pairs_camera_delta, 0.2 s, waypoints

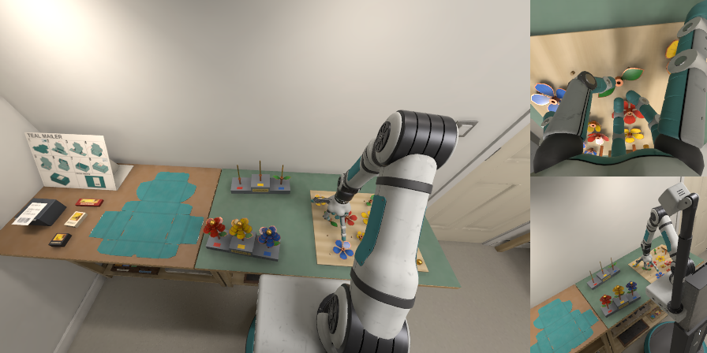R 319 189 945, 0 65 76, 89 -36 30, 25, tips 0 -21 146, 110 -35 132, 12 17 146, -12 17 147, -112 -36 129. Base. Camera 894, 0 -64 -76

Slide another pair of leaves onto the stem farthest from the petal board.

position x=-2 y=+14 z=+17 rotation rx=+0.0 ry=-0.2 rz=-0.3 grip=+1 thumb thumb_x=+0 thumb_y=+0 thumb_z=+0 index index_x=+4 index_y=-1 index_z=-4 middle middle_x=+0 middle_y=+0 middle_z=+0 ring ring_x=+0 ring_y=+0 ring_z=+0 little little_x=+0 little_y=+0 little_z=+0 | base forward=+0 left=+0 turn_left=+0.0
